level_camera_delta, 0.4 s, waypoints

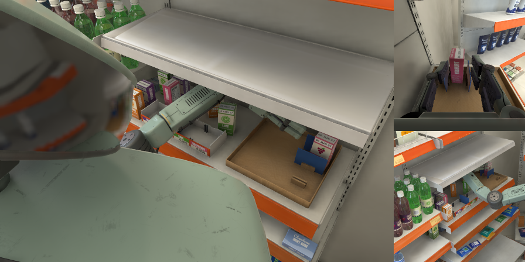R 272 534 613, 76 29 -58, -61 0 -79, 48. Base. Camera 1417, -2 67 75, 100 4 0

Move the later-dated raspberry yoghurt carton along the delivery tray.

R530510487500507499500 B500500500
